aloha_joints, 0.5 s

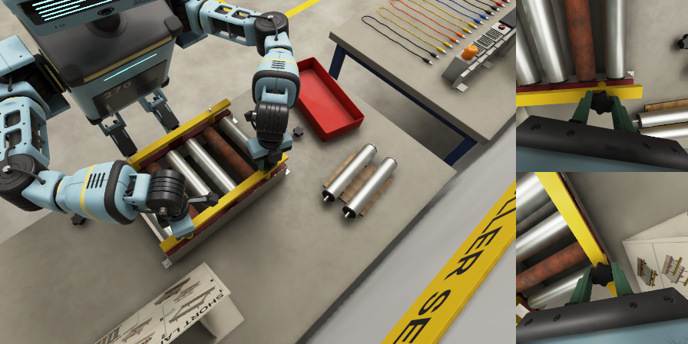R joints 126 23 -87 71 93 -97 153, 614 -152 951, 0 -1 -100, 96 -27 0, 33. L joints 130 22 -95 70 -82 92 -149, 615 137 953, 1 0 -100, 31 95 1, 33. Torso joints 363. Base. Camera 920 -201 1716, -35 34 -87, 66 75 3
[2.267, 0.376, -1.649, 1.225, -1.426, 1.605, -2.609, 0.30, 2.192, 0.410, -1.523, 1.242, 1.622, -1.686, 2.679, 0.30, 0.363, 0.000, 0.000, 0.000]

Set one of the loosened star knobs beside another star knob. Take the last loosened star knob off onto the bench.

[2.299, 0.374, -1.702, 1.230, -1.387, 1.576, -1.558, 0.21, 2.185, 0.411, -1.504, 1.242, 1.613, -1.695, 1.741, 0.21, 0.361, 0.000, 0.000, 0.000]
